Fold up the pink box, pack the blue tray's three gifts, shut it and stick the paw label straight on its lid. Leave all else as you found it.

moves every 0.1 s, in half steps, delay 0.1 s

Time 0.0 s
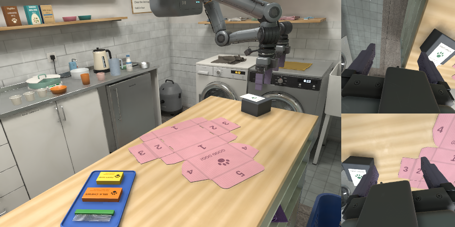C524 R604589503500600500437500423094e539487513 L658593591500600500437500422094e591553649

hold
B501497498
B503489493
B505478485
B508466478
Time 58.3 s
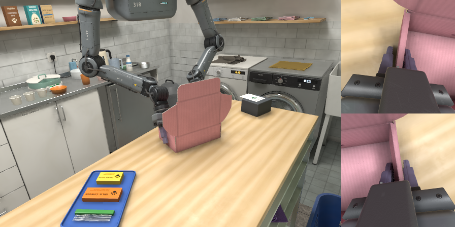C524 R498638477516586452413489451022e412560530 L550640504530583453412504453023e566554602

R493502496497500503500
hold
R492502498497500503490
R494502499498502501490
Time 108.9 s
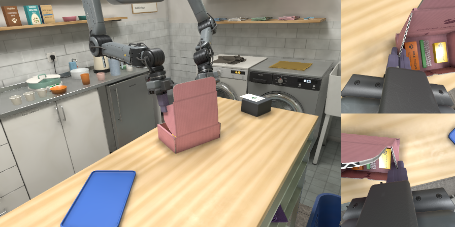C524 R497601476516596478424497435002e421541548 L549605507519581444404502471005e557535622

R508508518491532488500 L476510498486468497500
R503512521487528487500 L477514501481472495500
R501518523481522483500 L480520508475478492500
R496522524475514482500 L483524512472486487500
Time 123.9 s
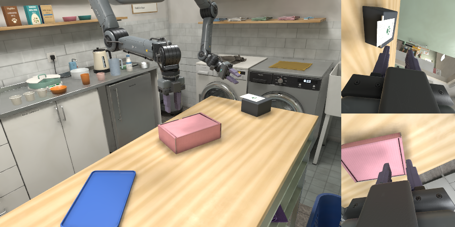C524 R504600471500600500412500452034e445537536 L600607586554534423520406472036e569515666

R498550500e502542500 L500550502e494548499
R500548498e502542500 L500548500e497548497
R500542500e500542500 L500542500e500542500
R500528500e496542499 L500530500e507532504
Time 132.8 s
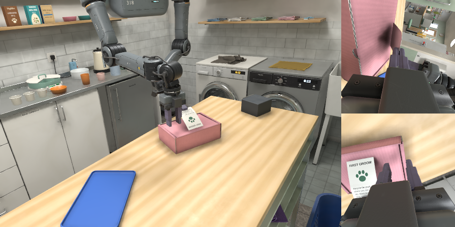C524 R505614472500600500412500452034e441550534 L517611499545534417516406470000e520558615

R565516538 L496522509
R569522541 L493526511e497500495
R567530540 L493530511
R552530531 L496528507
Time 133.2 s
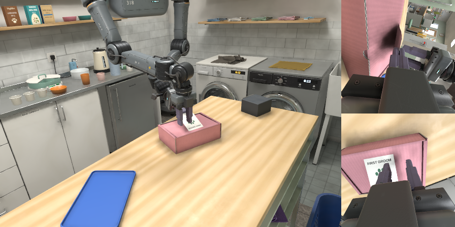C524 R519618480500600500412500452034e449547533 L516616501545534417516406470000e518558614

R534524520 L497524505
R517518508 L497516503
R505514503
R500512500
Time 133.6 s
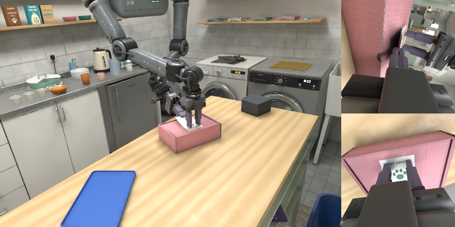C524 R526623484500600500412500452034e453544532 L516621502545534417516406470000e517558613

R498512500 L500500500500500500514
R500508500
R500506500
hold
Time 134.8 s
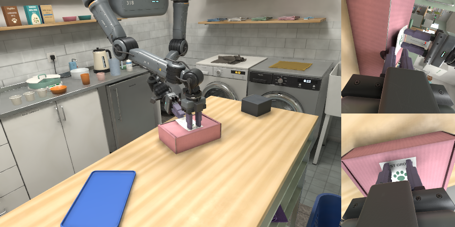C524 R526625484500600500412500452034e453544532 L514621506545534417516406470014e516558615

R500506500500500500500 L486500525
L489500520
L496498509
hold
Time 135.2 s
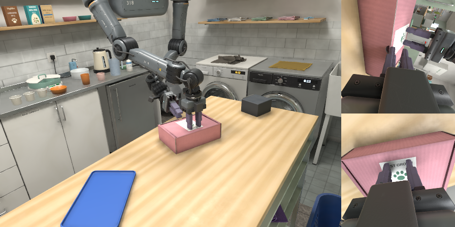C524 R526625484500600500412500452034e454544532 L512621509545534417516406470014e515558618

hold
L501500502
L505494522
R500504502 L512486546500500500522
R497494505 L534478565e555498564
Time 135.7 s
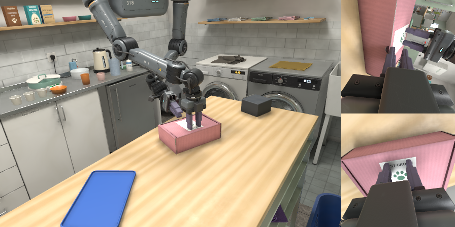C524 R526625484500600500412500452034e453544532 L512620512545534417516406470014e518558624

R493484513 L559470573e575492573
R482490535 L582470564500500500500e582484571
R471504553 L593474549e583478558
R476516540 L598476539e585476551
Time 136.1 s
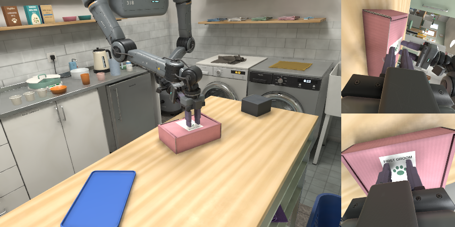C524 R523623489500600500412500452034e447549538 L527614527545534417516406470029e535555638

R491518512 L600474538e582470546
L600474536e578464543
R500504500 L597476535e573460538
R499494504 L579480531500498500500e559466530
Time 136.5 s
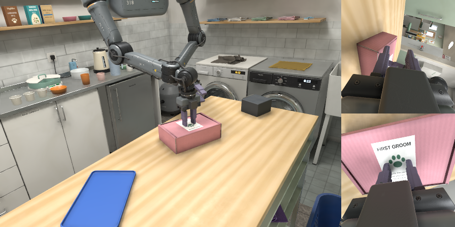C524 R521625492500600500412500452034e446550539 L548608535545534417516406470036e553547648

R493486513 L557486521e543474520
R480490534 L528494513
R469504552
R476516540 L498500501
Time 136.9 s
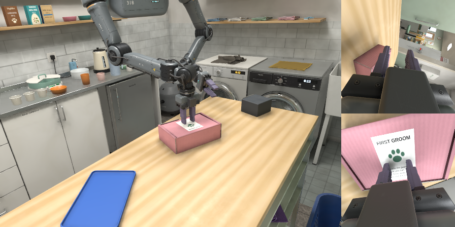C524 R519623498500600500412500452034e440553544 L559605539545534418517406470036e559544651

R492518515
R502510499
hold
hold
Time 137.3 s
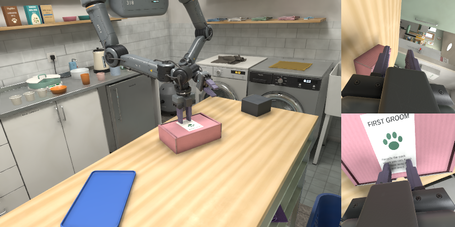C524 R517625501500600500412500452034e439553545 L559605539546534418517406470036e559544651

hold
R491486496
R480464489500500500526
R458446478495500497500
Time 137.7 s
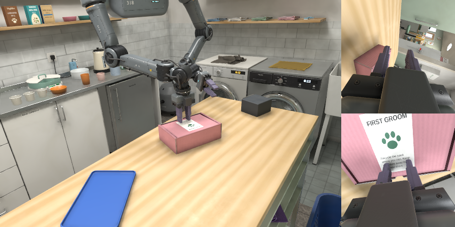C524 R514622500500600500412500452034e437554546 L559606539546534418517406470036e559544651

R435444468491500496500
R418458462489500495500
R411470459487500493500
R408476456485500492500
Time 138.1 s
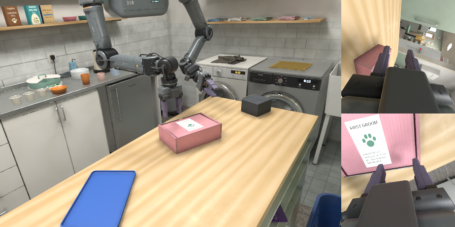C524 R495611491506599490412500452060e422558551 L559605539546534418517406470036e559544651

R408478456485500492500
R410478456487500493500
R415478460487500493500
R430482467489500495500
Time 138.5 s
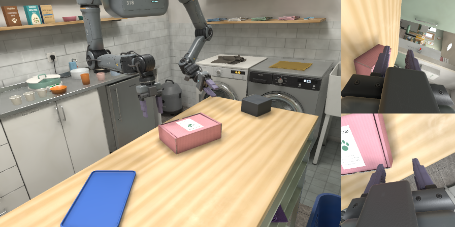C524 R476606482511597480413500452060e410558559 L559605539546534418517406470036e559544651

R446488477491500496500
R472494487
R493498496
hold
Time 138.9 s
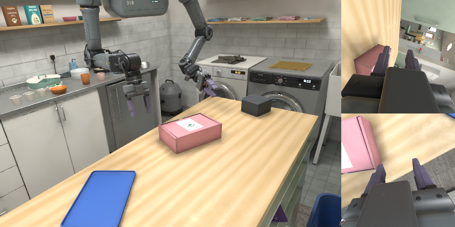C524 R471605480513597477413500451060e408558563 L559605539546534418517406470036e559544651

hold
hold
hold
hold
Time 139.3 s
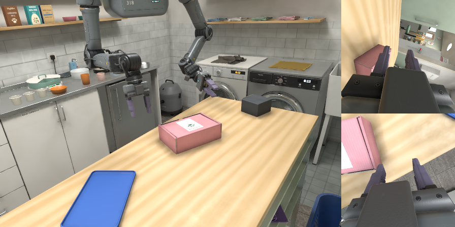C524 R471605480513597477413500451060e408558562 L559605539546534418517406470036e559544651

hold
hold
hold
hold
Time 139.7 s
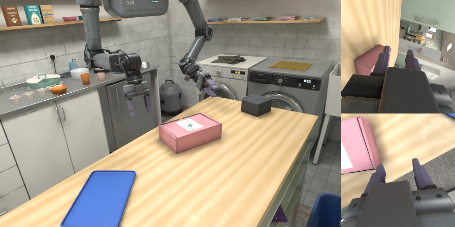C524 R471605480513597477413500451060e408558562 L559605539546534418517406470036e559544651

hold
hold
hold
hold
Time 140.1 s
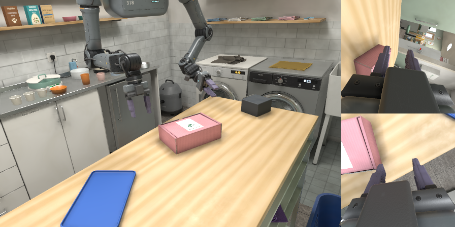C524 R471605480513597477413500451060e408558562 L559605539546534418517406470036e559544651

done
